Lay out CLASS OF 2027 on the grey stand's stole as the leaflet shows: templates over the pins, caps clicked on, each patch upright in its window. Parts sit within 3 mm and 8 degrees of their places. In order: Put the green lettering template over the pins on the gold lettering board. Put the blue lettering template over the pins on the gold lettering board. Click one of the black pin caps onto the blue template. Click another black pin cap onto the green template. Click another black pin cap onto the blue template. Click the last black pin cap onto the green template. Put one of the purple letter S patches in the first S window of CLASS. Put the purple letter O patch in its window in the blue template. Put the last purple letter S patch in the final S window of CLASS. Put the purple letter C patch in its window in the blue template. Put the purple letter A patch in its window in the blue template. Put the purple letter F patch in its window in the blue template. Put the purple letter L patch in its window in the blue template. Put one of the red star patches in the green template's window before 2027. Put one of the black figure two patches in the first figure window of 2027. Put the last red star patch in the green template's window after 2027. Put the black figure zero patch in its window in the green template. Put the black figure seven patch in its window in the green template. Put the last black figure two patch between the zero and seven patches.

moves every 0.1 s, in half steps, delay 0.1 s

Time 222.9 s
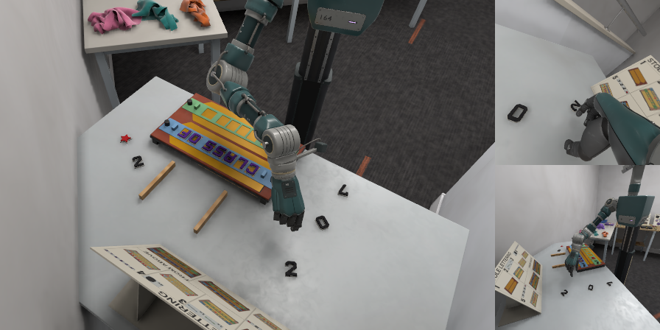C553 R544710357503600501518501402032t516514624i515579625m507544574r490540566l478539560e503673451

R515512403498530506500
R512534419497524503500
R509554442497516503500
R503554471
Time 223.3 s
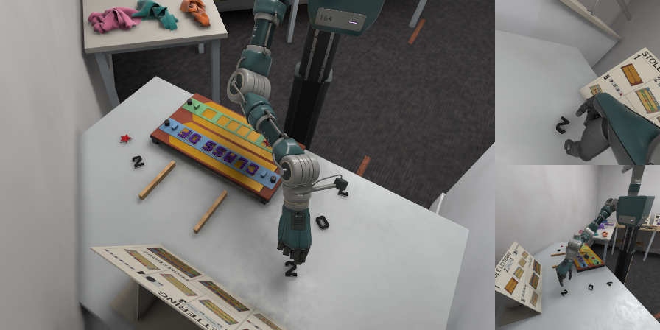C553 R546715337501600501499501400032t516514624i515579625m507544574r490540566l478539560e518667438

R502542491
R499524502497502500500
R500508503
hold
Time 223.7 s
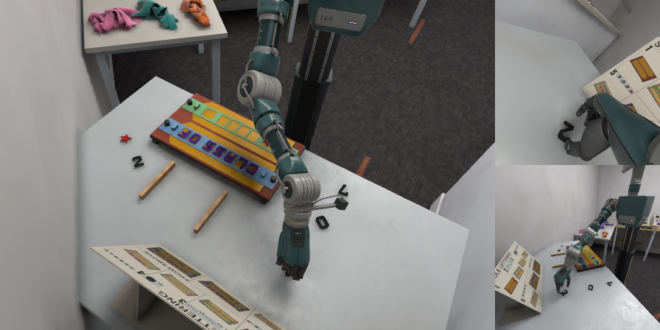C553 R546722335500600500496500400032t516514624i515579625m507544574r490540566l478539560e520667438

hold
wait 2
R502500504
hold
hold
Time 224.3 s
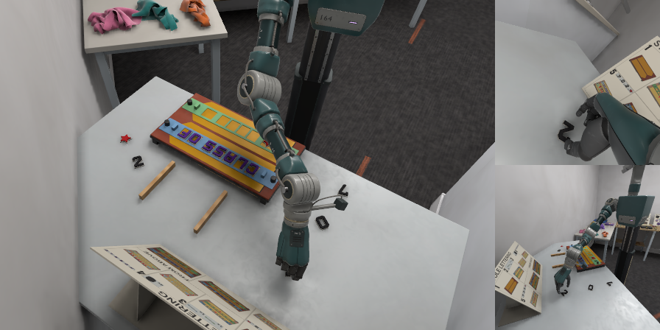C553 R546722335500600500496500400032t516514624i515579625m507544574r490540566l478539560e520667438

hold
R503510503
R503522505
R503528505
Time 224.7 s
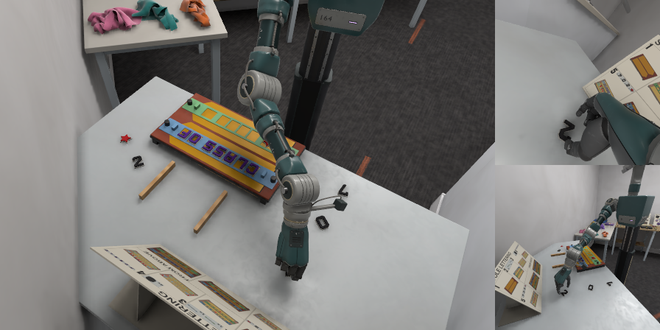C553 R546724335500600500496500400032t516514624i515579625m507544574r490540566l478539560e520667438

R502526507
R502520504
R500514503
R502506501
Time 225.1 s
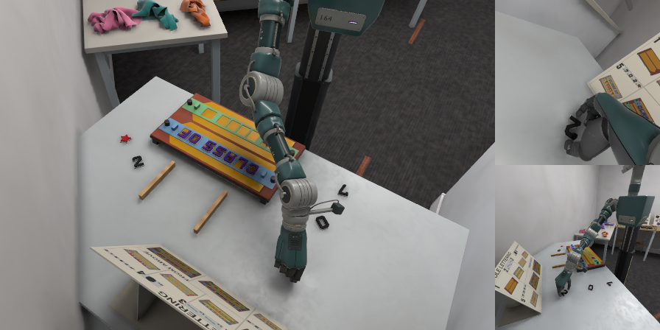C553 R546730336500600500496500400032t516514624i515579625m507544574r490540566l478539560e522668439

hold
hold
Rt500503500i500497500
Rt500509500i500492500
Rt500502500i500498500
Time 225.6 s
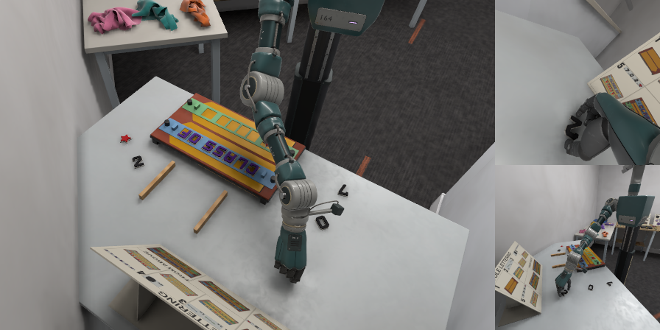C553 R546730336500600500496500400027t516518624i515576626m507544574r490540566l478539560e522668439

Rt500506499i500495499m500500499r500500499l500500499
Rt500510498i501491498m500500497r500500497l501500497
Rt500512498i501489498
Rm500500497r500500497l501501497
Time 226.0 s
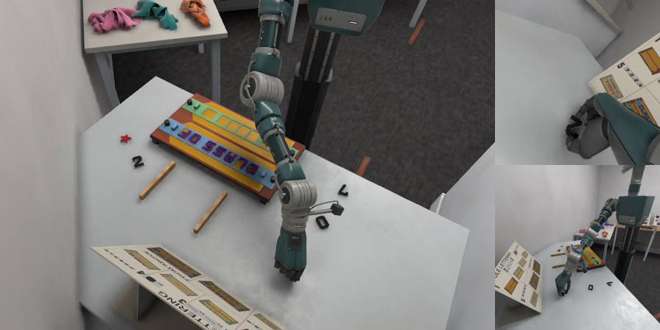C553 R546730336500600500496500400023t515521624i515573625m507544572r490540563l479539557e522668439

Ri501489499m500500497r500500497
Rm500500497r500500497l500500498
Rm500500497r500500497l500500498
hold
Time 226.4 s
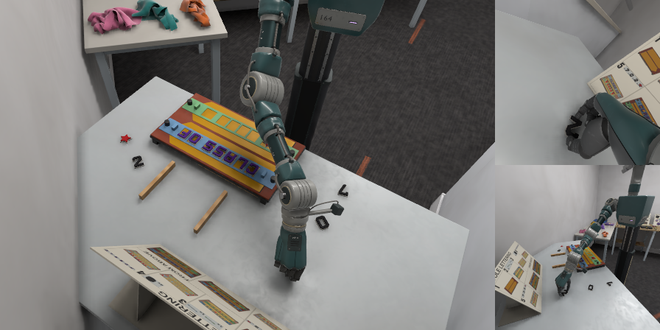C553 R546730336500600500496500400022t515521624i515573626m507544568r490540560l479540555e522668439

Ri501490498m500500497r500501497l500501498
R503490503
R503478503m500500497l500501498
R502468501r499501499
R502460504500498500500
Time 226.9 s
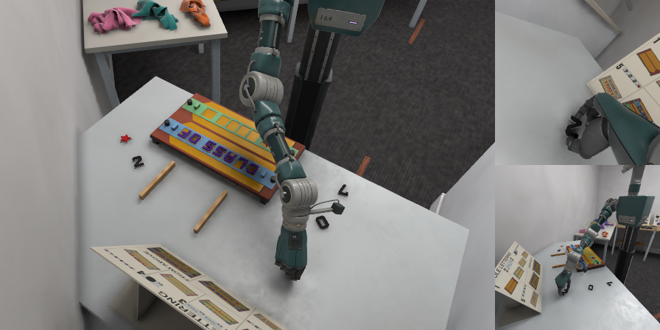C553 R546727336500600500496500400022t515521624i515573625m507544564r490541557l478541552e521668439

R501440511500488500500t502511498m500501499r500501499l500501499e467494502
R497424526500474500500e447494508
R488430552500454500500
R482450581502436501500
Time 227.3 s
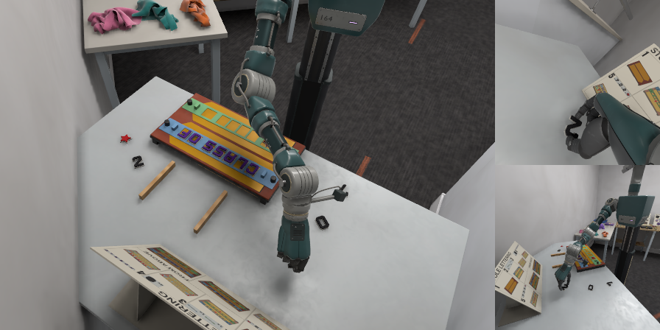C553 R546716338500600500505500400023t516521624i515573625m507545563r490542556l478542551e514668440

R480476600502428501500
R480492603501426498500
R479500604503426500500
R479500604503428500500
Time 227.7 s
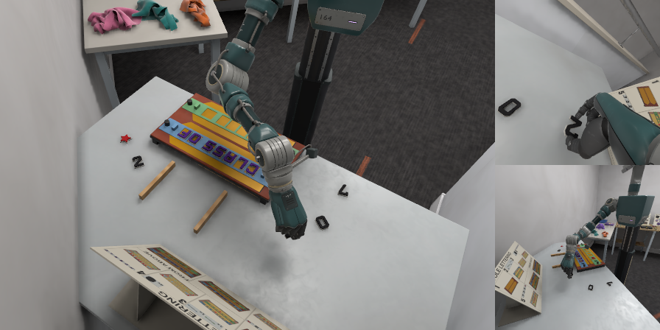C553 R541709359499600499558500418023t516521624i515573625m507545563r490542556l478542551e492670454

R479500604503428500500
R477502606503426500500
R477500606503426500500
R479502604504426498500
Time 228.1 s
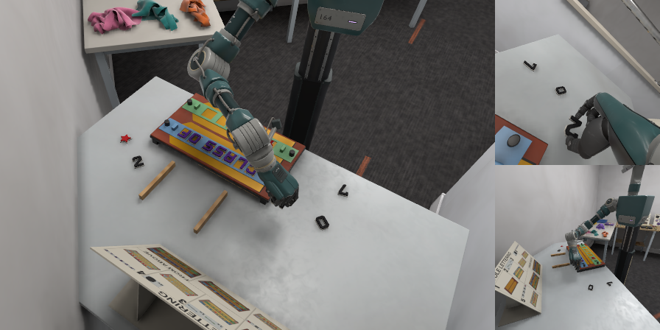C553 R536709379499600499588501453023t516521624i515573625m507545563r490542556l478542551e482668462

R479500604504426498500
R477500603503428500500
R477500603503428500500
R477502606503426500500t500511498r499501500
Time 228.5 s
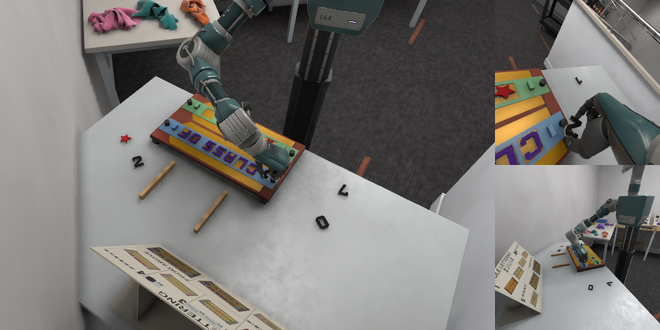C553 R531709400499600499600501504023t516521624i515573625m507545563r490542556l478542551e474665469

R477502606503426500500
R479500604503428500500
R479502604503428500500
R477504603503430500500
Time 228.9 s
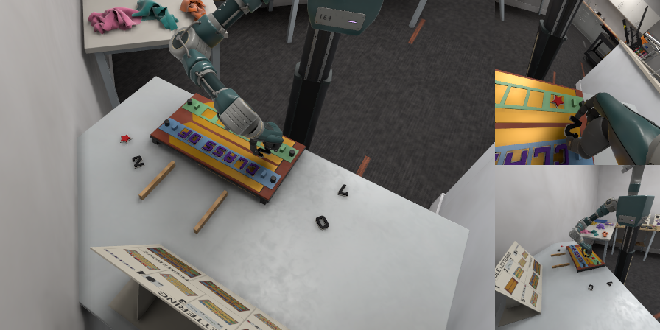C553 R526709425500600499580501560023t516521624i515573625m507545563r490543556l478542551e467661477

R479510597502444501500
R481518588502462501500
R489528558503480500500
R496530527
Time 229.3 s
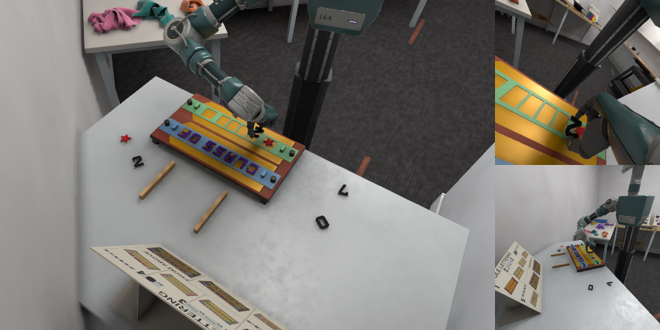C553 R521712445500600500553500585023t516521624i515573625m507545563r490543556l478542551e463658485

R501520508
hold
hold
hold
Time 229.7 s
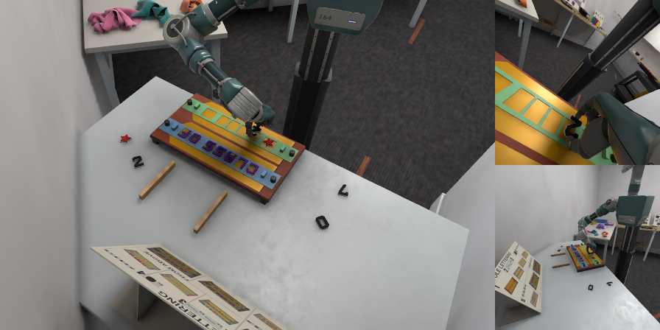C553 R521715446500600501552499585023t516521624i515573625m507545563r490543556l478542551e463659486

R502510501499498502500
R500518500
R500520500
R502516501
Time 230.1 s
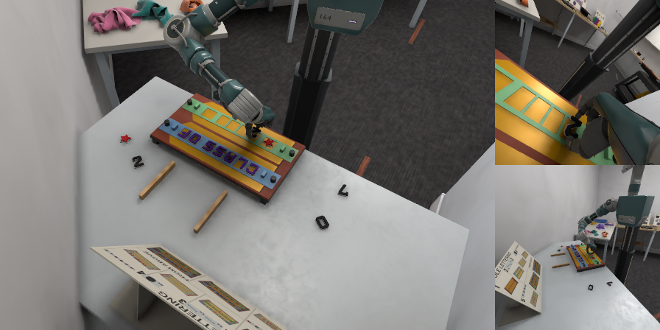C553 R520718446500600500552500586023t516521624i515573625m507545563r490543556l478542551e464660486

R502510501
hold
hold
hold
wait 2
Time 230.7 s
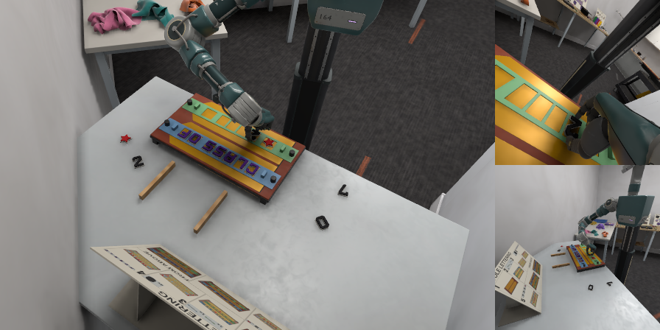C553 R520720446500600500552500586023t516521624i515573625m507545563r490543556l478542551e464660486

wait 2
R503500500t500505499i500495499
Rt500501500i500499500
Rt500499500i500501500
Rt500499500i500502500
Rt500498500i500502500
Rt500497500i500503500
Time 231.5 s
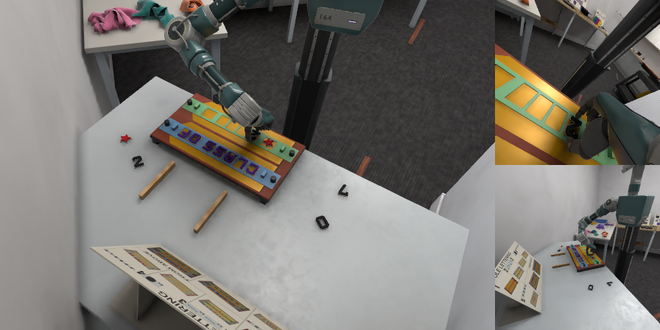C553 R520720446500600500552500586026t515519624i515575625m507545563r490543556l478542551e464660486

Rt500496500i500505500m500499504r500498503l500499503
Ri500506500m500500506r500497504
Ri500503500m500500506r500498507l501498506
R502498501i500501500m500500506l500499503
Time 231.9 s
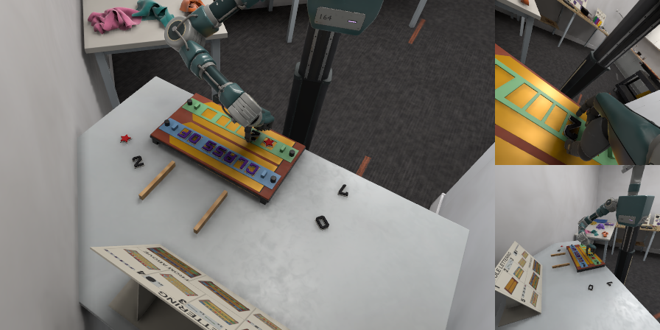C553 R520720446500600500552500586032t515515624i515580625m507545569r490540561l478540555e464660486

Ri500499500m500499505r500500504l500500503
Rl500500502
Rr500500502
Rm500500501
Rl501500501
R503494503
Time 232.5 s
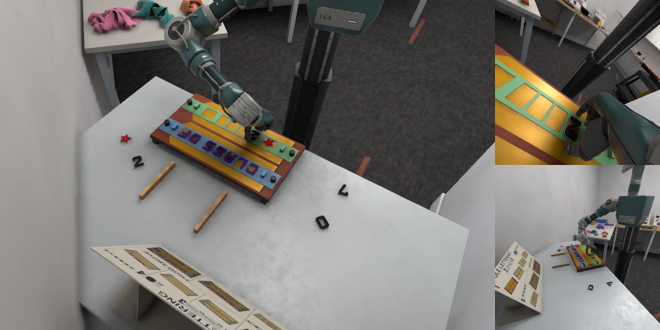C553 R520720446500600500552500586032t515515624i515580625m507544574r490540566l478540558e464660486

R503486503
R502474501t500505500i500495500l500499501
R499466502
R479464501500504500500i500495500
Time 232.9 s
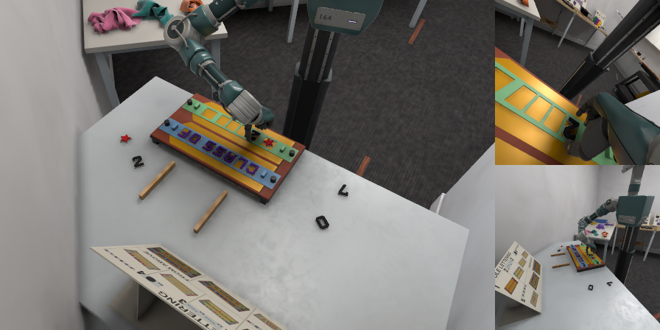C553 R520716446500600500552500586028t515517624i515577625m507544574r490540566l478539559e463658486

R448466501500514500500t500504500i500495500
R419474501500528500500
R403486501500542500500t500503500i500497500
R399494500500550500500t500503500i500496500
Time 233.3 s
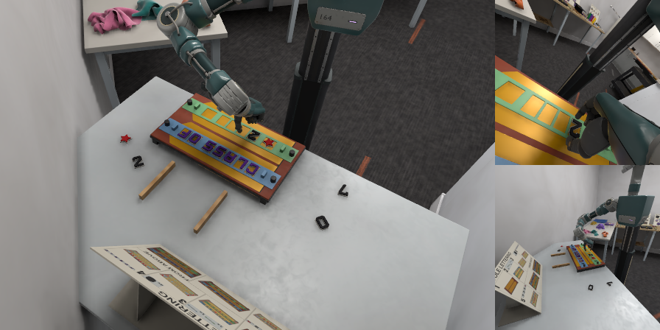C553 R510710446500600500561500580022t516521624i515572625m507544574r490540566l478539560e458651491

R398498498500554500500t499500500i500499500
R398498498497554500500t500502500i500497500
R398498498497554500500t499500500i500501500
R399498500500554500500
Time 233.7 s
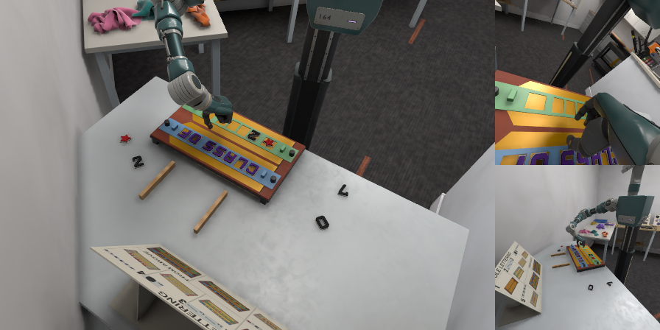C553 R484709445500600500589500546018t515523624i515569626m507544574r490540566l478539560e450633506

R399498500500554500500
R398498498499554502500
R396498500499554502500
R398498501499554502500
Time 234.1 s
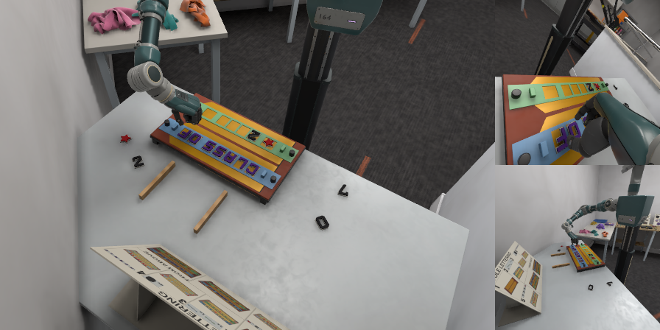C553 R465709445500600500599500512019t515523624i515570626m507544574r490540566l478539560e449626510

R399500500500554500500
R399498500500554500500
R399498500499554502500
R399500500499554502500
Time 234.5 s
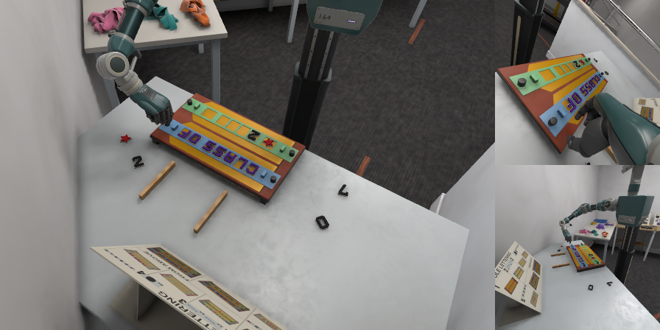C553 R442709445501600500596500472019t515523624i515570626m507544574r490540566l478539560e448622512

R399506500499554502500
R410522499499548502500
R430546500499534502500e511564465
R457556501502520501500
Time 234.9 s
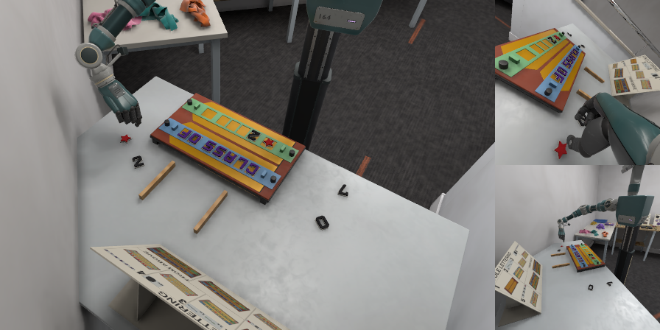C553 R418713444500600499576499435019t515523624i515570626m507544574r490540566l478539560e450631508

R486548499
R503532500
R506514502
hold
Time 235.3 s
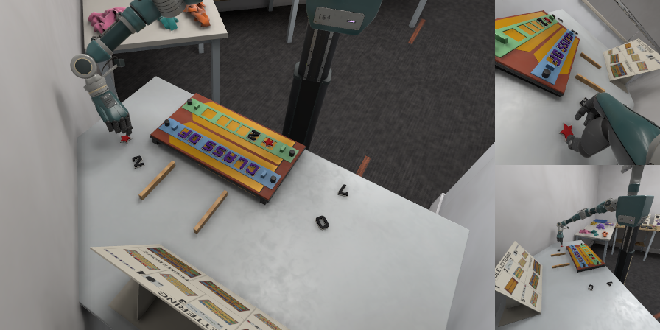C553 R414722444500600500572500431019t515523624i515570626m507544574r490540566l478539560e451638504

hold
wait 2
R506496502
R506494502
hold
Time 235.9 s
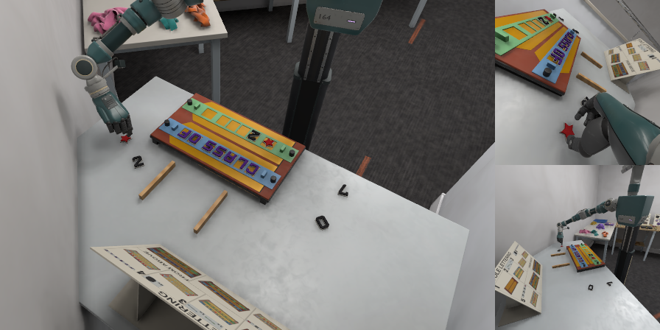C553 R414722444500600500572500431019t515523624i515570626m507544574r490540566l478539560e451638504

hold
hold
R506512502
R506524502500502500500
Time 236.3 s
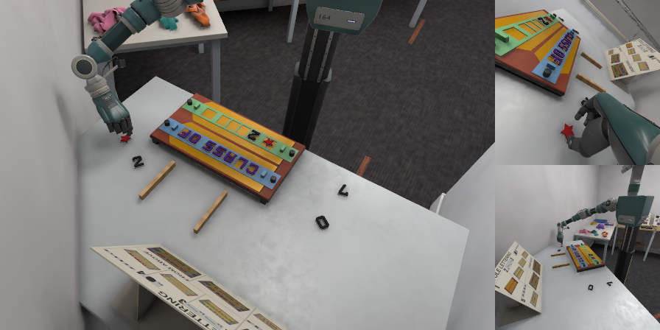C553 R414723444500600500572500431019t515523624i515570626m507544574r490540566l478539560e452639504

R505530504
R503526505
R506522505
R506514502
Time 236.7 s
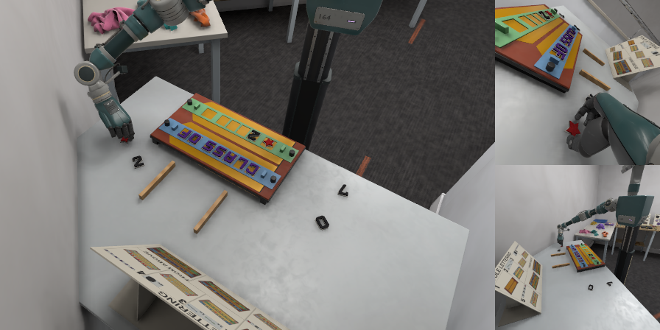C553 R414729444500600500572500430019t515523624i515570626m507544574r490540566l478539560e453643501

hold
hold
R505498504
Rt501505500i500494500
Rt500511500i500489500
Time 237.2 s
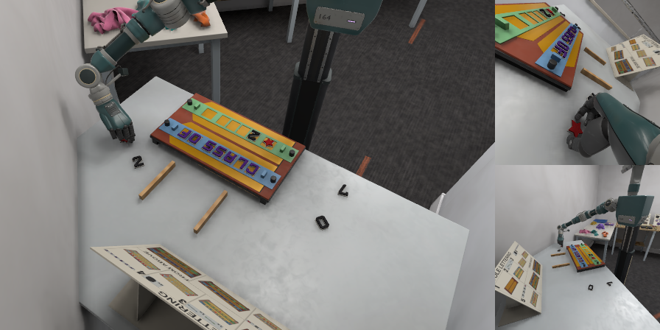C553 R414730444500600500572500430019t515523624i515570626m507544574r490540566l478539560e454644500

Rt500509500i500491500
Rt500505499i500494498m500500499l501500499
Rt501508498i501491497m500500497r500500497l501500497
Rt501511497i502489496
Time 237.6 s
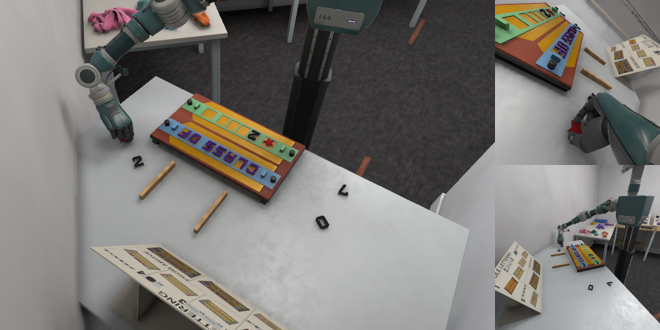C553 R414730445500600500572500430009t515529625i515563626m507544574r490540566l479539559e454644500

Rm500500497r500500497l501500497
Rt501512497i502489497m500500497r500500497l501501497
Rm500500497
Rm500500497r500500497l500500498
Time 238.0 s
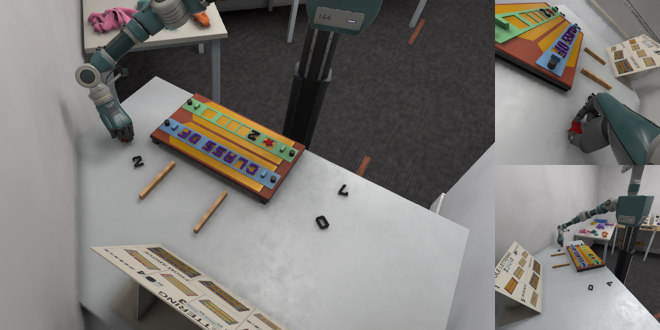C553 R414730445500600500572500430008t515530624i516562625m507544570r490540561l479540555e454644500

Rm500500497r500501497l500500498
hold
Rm500500497r500501498l500501498e507514495
Re510522498
